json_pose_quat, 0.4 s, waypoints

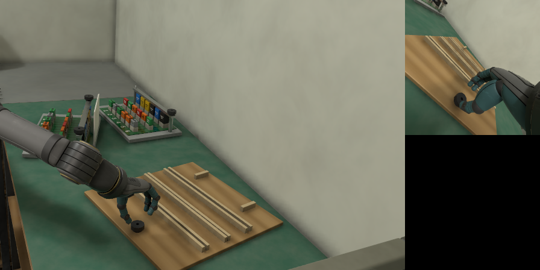R 474 -443 51, 19 5 -98, 96 22 19, 36, tips 13 15 104, 20 64 105, 5 63 106. Base. Camera 179 -1191 590, 46 80 -39, 88 -45 11
{"arm": {"position": [0.474, -0.443, 0.051], "rotation": [0.059, 0.620, 0.778, 0.077], "gripper": 0.036, "thumb": [0.013, 0.015, 0.104], "index": [0.020, 0.064, 0.105], "middle": [0.005, 0.063, 0.106]}, "base": [0.000, 0.000, 0.000]}

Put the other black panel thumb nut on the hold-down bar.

{"arm": {"position": [0.471, -0.444, 0.025], "rotation": [0.060, 0.624, 0.776, 0.073], "thumb": [0.012, 0.015, 0.104]}}
